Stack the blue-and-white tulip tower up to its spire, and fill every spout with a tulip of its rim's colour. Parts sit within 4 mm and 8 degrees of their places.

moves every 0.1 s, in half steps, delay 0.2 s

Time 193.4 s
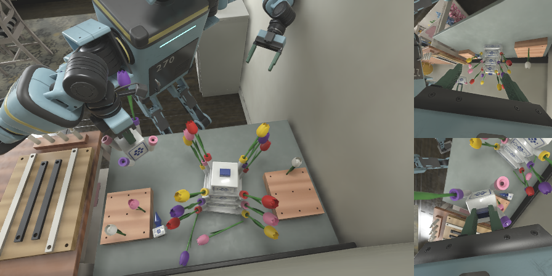C558 R441617322500600500568500427025e372595316 L548639420454557432583500444090e562603534

B516487500
hold
hold
hold
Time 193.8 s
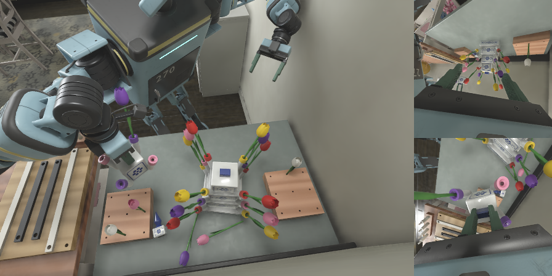C558 R443617312500600501568500427025e373595306 L549639409454557432583500444090e563603524

hold
hold
hold
hold
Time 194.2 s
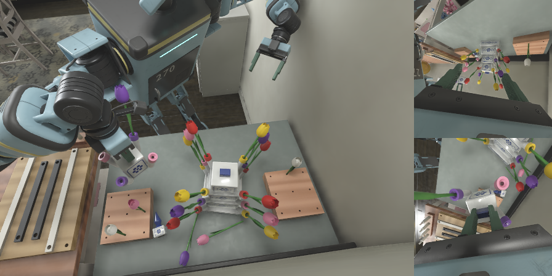C558 R443617313500600500568500427025e373595306 L549639411454557432583500444090e562603525

hold
E493499
E471498
E439496
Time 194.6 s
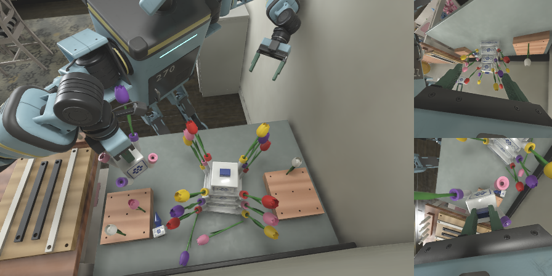C558 R443617313500600500568500427025e373595306 L549639411454557432583500444090e563603525

E405494
E378493
E362492
E360492
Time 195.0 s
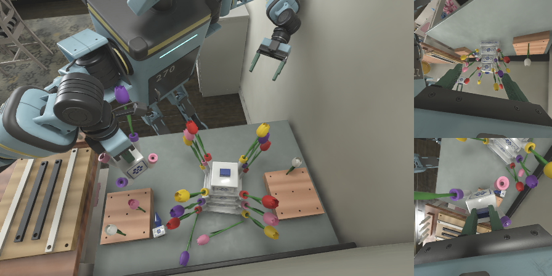C558 R443617313500600500568500427025e373595306 L549639411454557432583500444090e563603525

E372492
E398494
E434496
hold
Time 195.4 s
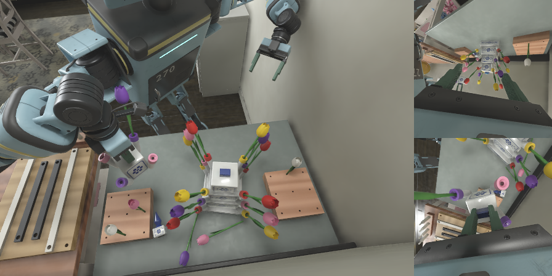C558 R443617313500600500568500427025e373595306 L549639411454557432583500444090e563603525

hold
hold
hold
hold
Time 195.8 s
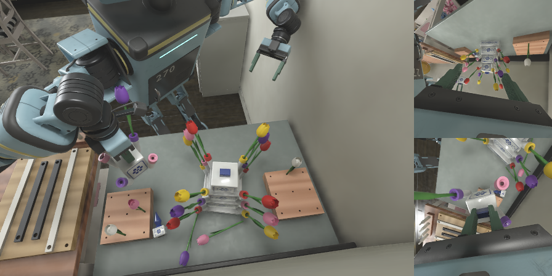C558 R443617313500600500568500427025e373595306 L549639411454557432583500444090e563603525

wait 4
R504492501500506500500
R508482500500512500500
R513470500500522500500
R519460499500530500500e526474491 Le499500502
R525456501500536500500e529462494
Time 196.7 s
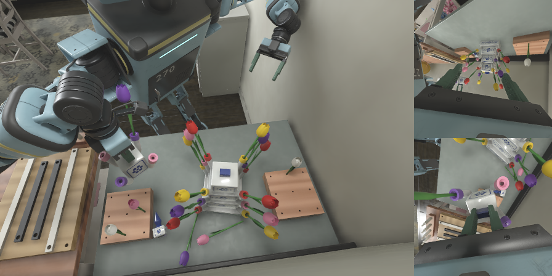C558 R444615313500600500564500423025e376594305 L549639411454557432583500444090e563603525

R527456500500538500500e526458495
R529458500500538500500e531462495
R531462501498538501500e533462495
R534468500499538502500e535466496
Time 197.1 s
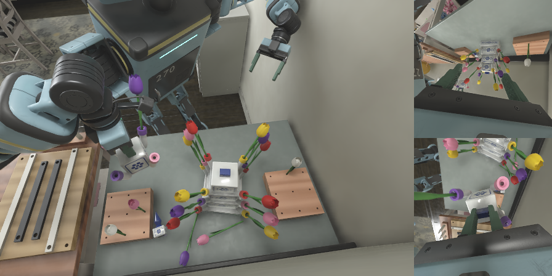C558 R449605313500600501541500409025e382586304 L549639411454557432583500444090e563602525

R535470500500538500500e534466498
R539474501500538500500e529464500
R541476502498536499500e533464502
R542482500498536499500e535472500
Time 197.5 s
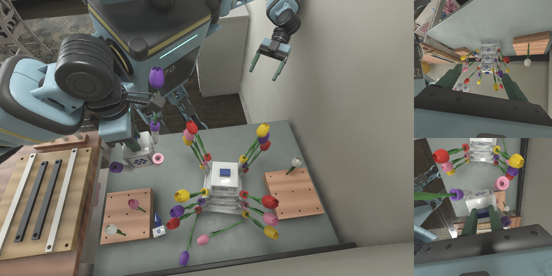C558 R456599313500600500513500401025e389578303 L549639411454557432583500444090e563602525

R544484501500538500500e540476499
R548490502500538500500e542478500
R550492500500538500500e544478501
R550494500500538500500e543478502
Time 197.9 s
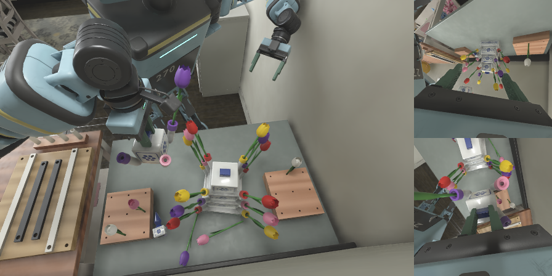C558 R465595313500600500485500401025e398573303 L549639411454557432583500444090e563603525

R550498500500538500500
R552500501498538499500
R552498501498536499500
R552498501500538500500
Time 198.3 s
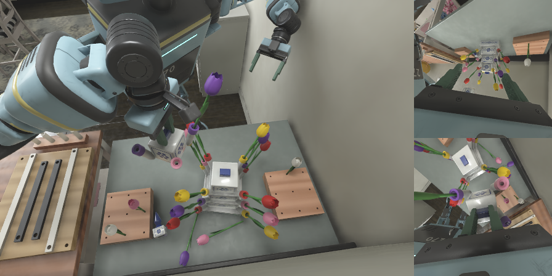C558 R476594314500600500458500409025e407569304 L549639411454557432583500444090e563603525

R552500501500538500500
R554500502500538500500
R551500503500538500500
R551500503498538499500
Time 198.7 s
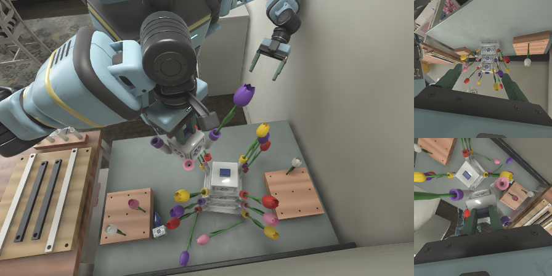C558 R488594314500600500434500425025e417566305 L549639411454557432583500444090e563603525

R552502501498536499500
R548504500500536500500e542486515
R544508501500538500500
R537514501498538499500
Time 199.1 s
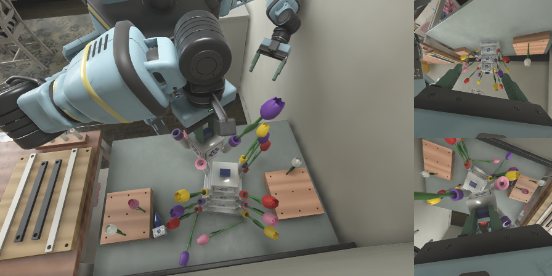C558 R499595314500600500416500446025e427563308 L549639411454557432583500444090e563603525

R533522502500538500500
R525530501500538500500
R518534501500538500500
R513540500500538500500
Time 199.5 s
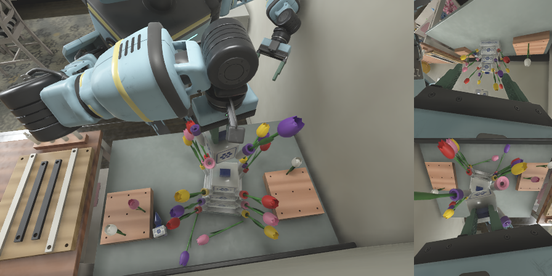C558 R507599314500600501404500472025e433563309 L549639411454557432583500444090e563602525

R508546500500536500500
R502552501500530500500
R499554502500524500500
R499556502500516500500
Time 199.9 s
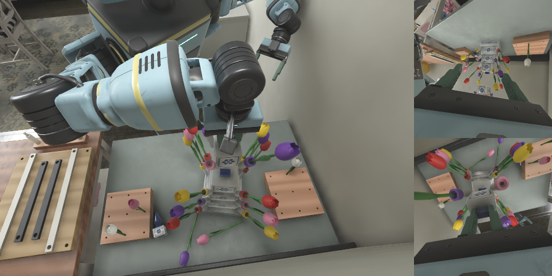C558 R509608314500600500400500499025e433566308 L549639411454557432583500444090e563602525

R500560500
R498554499500502500500
R498546499
R499530502
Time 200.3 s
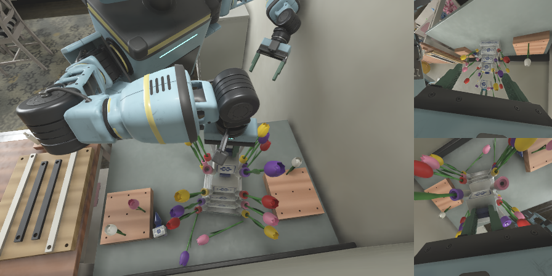C558 R509621314500600501400500509025e433571306 L549639411454557432583500444090e563602525

R499518502
hold
hold
hold
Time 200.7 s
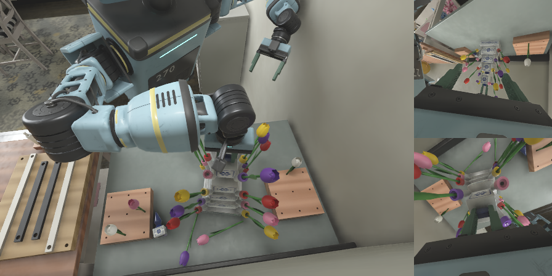C558 R509627314500600500400500509025e433573305 L549639411454557432583500444090e563602525

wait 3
R501500496498500499500
R500502494
R500508494499500498500
R500510494499498498500
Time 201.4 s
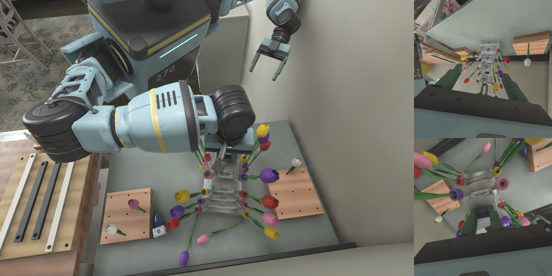C558 R509627314500600500400500509025e433574305 L549639411454557432583500444090e563602525

R499512496
R501514498498500499500
R500516500
R500516500
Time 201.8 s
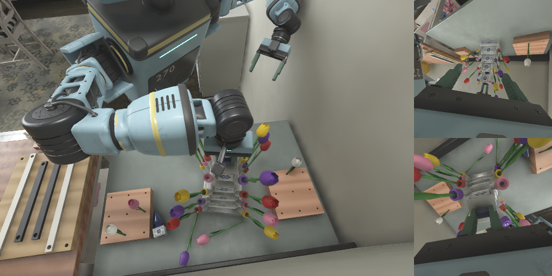C558 R509629313501600499400501508025e432575304 L549639411454557432583500444090e563602525

R500516500
R500516500
R499512502
R499508502
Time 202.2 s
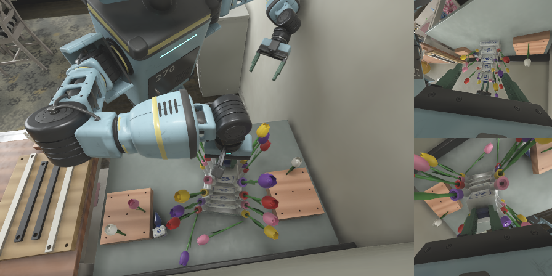C558 R509633313501600498400501508025e432577304 L549639411454557432583500444090e563602525

hold
hold
hold
hold
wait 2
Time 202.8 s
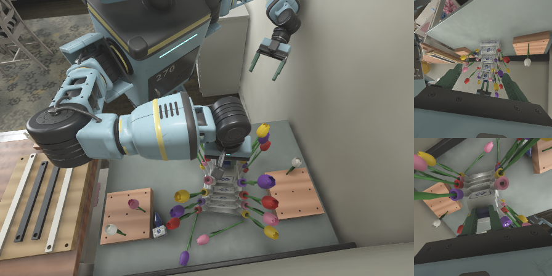C558 R509634313501600499400501508025e432577304 L549639411454557432583500444090e563602525

hold
R499506498498502499500
R498506499498506499500
R500506500498510499500
R500504500498510499500
R500504500500510500500
R498504499500510500500
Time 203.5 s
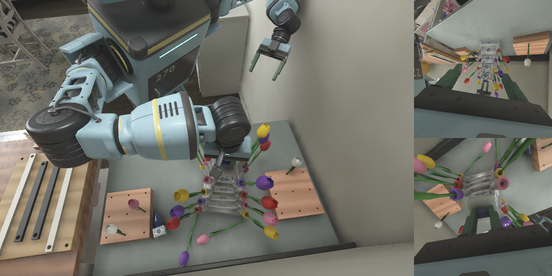C558 R509634313501600499401501514025e432577304 L549639411454557432583500444090e563602525

R498504499498510499500
hold
R500504500498504501500
hold
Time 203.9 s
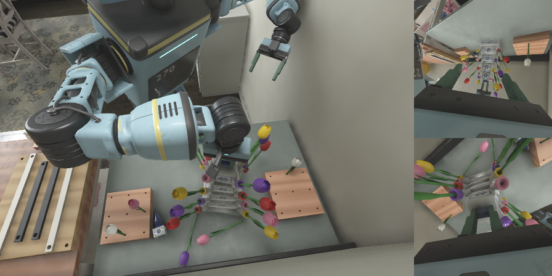C558 R509634313501600499402502520025e432577304 L549639411454557432583500444090e563602525

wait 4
R500504500500500500500
R500504500500496500500
R500504500500492500500
R498504499498490499500
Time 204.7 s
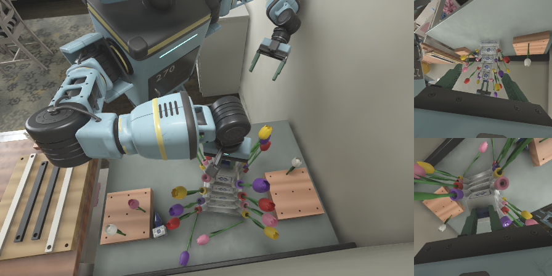C558 R509634313501600499402501521025e432577304 L549639411454557432583500444090e563602525

R499504498498490499500
R501504498498488499500
R501504498500488500500
R501504498498490499500
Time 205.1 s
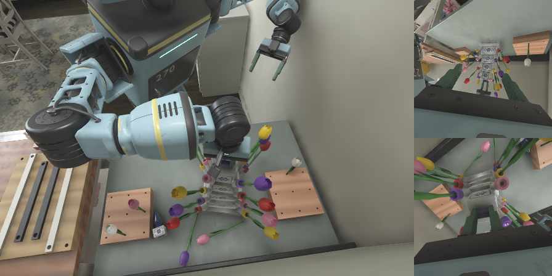C558 R509634313501600499401502514025e432577303 L549639411454557432583500444090e563602525

R498504499498492499500
R498504499498494499500
hold
hold
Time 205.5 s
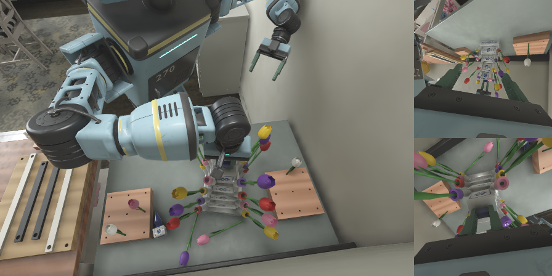C558 R509634313501600499400501507025e432577303 L549639411454557432583500444090e563602525

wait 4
R501504498
R501504498498502499500
R501502498498504499500
R500502500498506499500
R500502500498506499500
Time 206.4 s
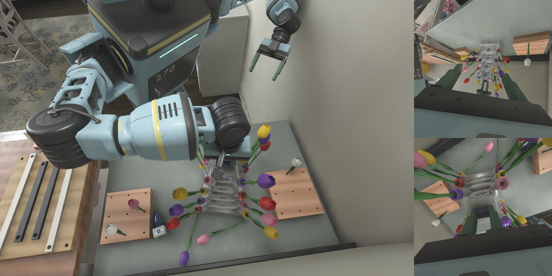C558 R509634313501600499400501508025e432577303 L549639411454557432583500444090e563602525

hold
R501502498500502500500
hold
R500502500
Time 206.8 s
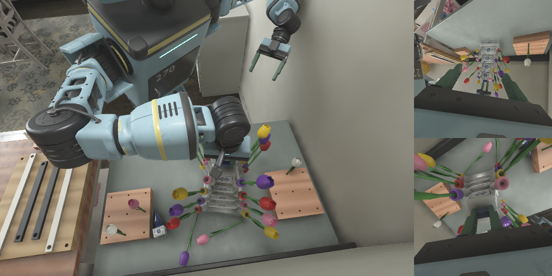C558 R509634313501600499401501511025e432577303 L549639411454557432583500444090e563602525

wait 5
R500498500500500500500
hold
hold
hold
R500500500500500500524
R500502500
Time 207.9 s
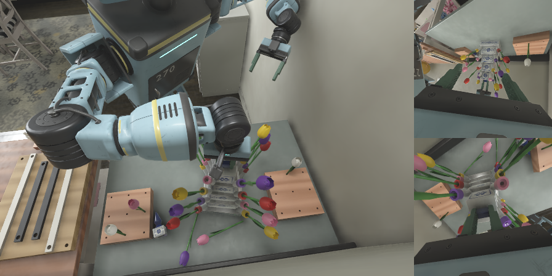C558 R509634313501600499401501511025e432577303 L549639411454557432583500444090e563602525

R500502500498500499500
hold
hold
hold
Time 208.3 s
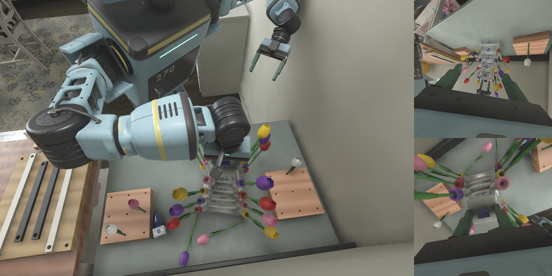C558 R509634313501600498401502511049e432577303 L549639411454557432583500444090e563602525

R500496500
R500486500
R500470500
R500448500
R492432498502498501500
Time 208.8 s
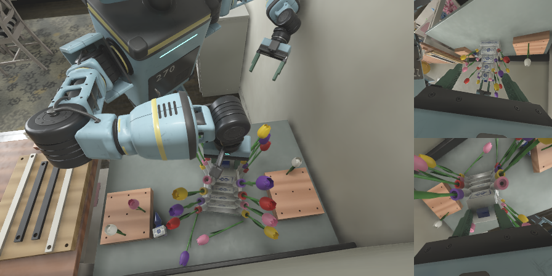C558 R509632313502600498401502511049e432576304 L549639411454557432583500444090e563602525

R475424494504496501500
R453428488506492502503
R432438484508490502500
R416450481511488503500
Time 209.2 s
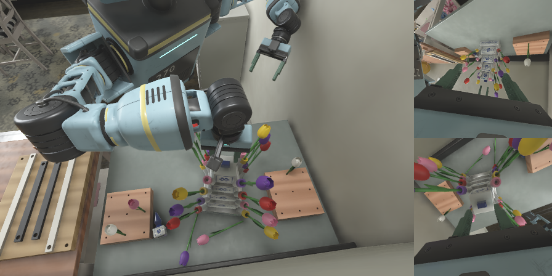C558 R505618312501600500400501509049e427571304 L549639411454557432583500444090e563602525

R404462478511486503500
R401472476511486503500e414510493
R397482475513486504500e413514497
R396492477513486504500e415522499
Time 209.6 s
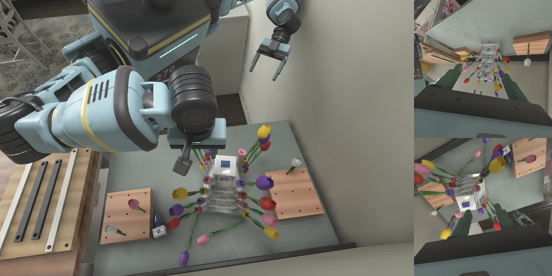C558 R487608308499600508400499499052e410572302 L549639411454557432583500444090e563602525

R396502477511484503500e414532501
R399514476511484503500e422536504
R402530477513484504500e425540507
R410548481515484505500
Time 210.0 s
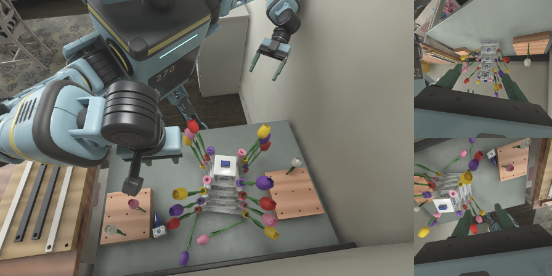C558 R464606303496599516401498488052e392578303 L549639411454557432583500444090e562602525

R421564485513484504500
R433578486513484504500
R445588490513484504500
R455596491511486503500
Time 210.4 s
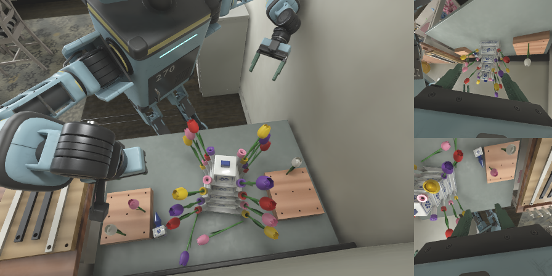C558 R446618299491596525403497476052e378588305 L549639411454557432583500444090e563602525

R461600492512486502500
R466600494512486502500
R470600497510486503500
R474594496510488503500
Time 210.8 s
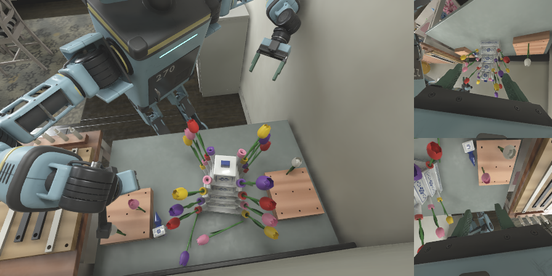C558 R436639297486593533406498465052e372596307 L549639411454557432583500444090e563602525

R480588498510488501500e503510497
R488572498508490500500
R494550498504494501500
R498532499502496501500
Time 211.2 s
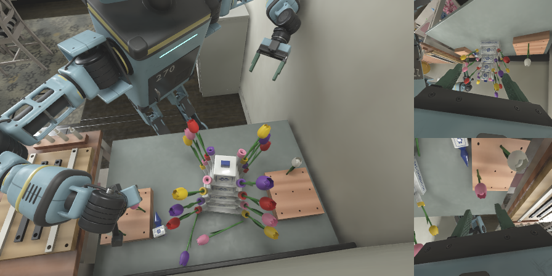C558 R431658296481590539410500456052e373599306 L549639411454557432583500444090e563602525

R500514500
hold
hold
R502506501
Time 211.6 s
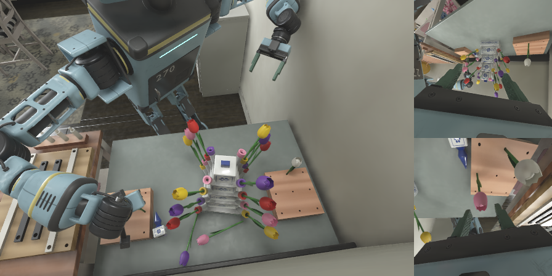C558 R431664296480589540411500454052e374600306 L549639411454557432583500444090e563602525

R502514501
R502524501
R502532501499502502500
R502536499
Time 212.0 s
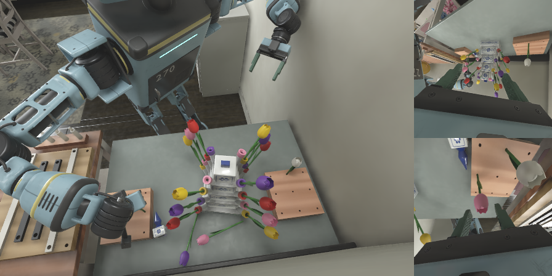C558 R431667296480589540411500454052e374600305 L549639411454557432583500444090e563602525

R500536500
R500526500
R500516500
R500508500
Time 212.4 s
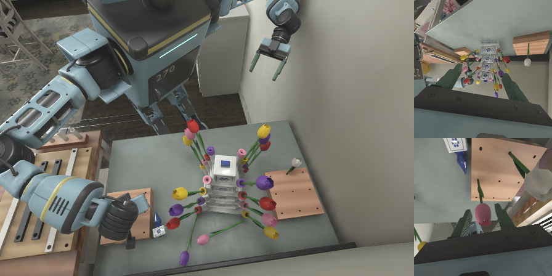C558 R432674296479589540411499455052e376602305 L549639411454557432583500444090e563602525

hold
hold
R500498500500500500474
hold
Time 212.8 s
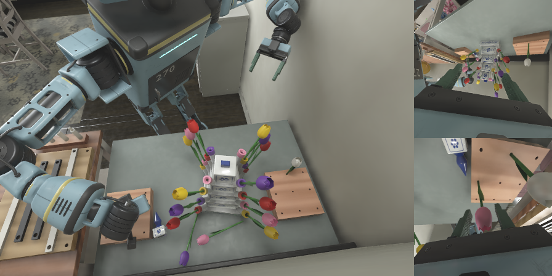C558 R432675296479589540411499455052e377602304 L549639411454557432583500444090e563602525

hold
hold
hold
hold
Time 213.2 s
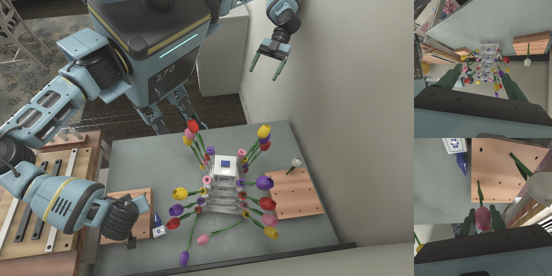C558 R432675296479589540411499455028e376602304 L549639411454557432583500444090e563602525

hold
R500488500500500500497
R502472501500500500496
R502450501500500500509
R500434500
